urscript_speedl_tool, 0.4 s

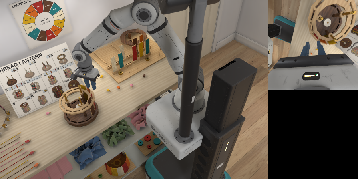R -301 898 899, 0 100 0, -91 0 42, 26. Base. Camera 1092, -6 72 69, 100 9 0

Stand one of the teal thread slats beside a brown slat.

speedl(in_tool([-0.229, 0.019, -0.041, -0.01, 0.00, 0.39]), a=5)
rq_move(195)
set_base([0.000, 0.000, 0.000])
